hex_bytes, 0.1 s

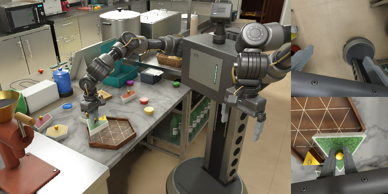R -263 686 1020, 0 100 0, -49 0 -87, 17. L 288 476 655, 0 100 0, -55 0 84, 110. Base. Camera 789, -1 48 88, 100 2 0

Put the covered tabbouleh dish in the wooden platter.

8037FD835800800800FEE800800800800800800000800800800
